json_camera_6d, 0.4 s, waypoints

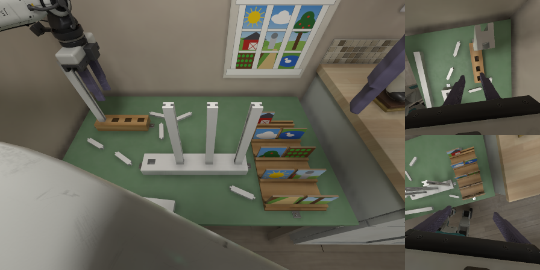R 294 -24 238, 0 60 80, 91 33 -24, 128. L -340 -147 596, 1 61 80, 0 -80 61, 45. Base. Head 24 53. Camera 1341, 0 -60 -80
{"right": {"position": [0.294, -0.024, 0.238], "rotation": [0.408, -0.730, 0.549, 0.913, 0.326, -0.245], "gripper": 0.128}, "left": {"position": [-0.340, -0.147, 0.596], "rotation": [-1.000, 0.007, 0.007, -0.001, -0.795, 0.606], "gripper": 0.045}, "base": [0.000, 0.000, 0.000], "head": [0.419, 0.926]}

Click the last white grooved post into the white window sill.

{"right": {"position": [0.294, -0.024, 0.238], "rotation": [0.408, -0.729, 0.549, 0.913, 0.326, -0.245], "gripper": 0.128}, "left": {"position": [-0.392, -0.167, 0.616], "rotation": [-1.000, 0.002, 0.001, -0.001, -0.800, 0.600], "gripper": 0.045}, "base": [0.000, 0.000, 0.000], "head": [0.419, 0.926]}
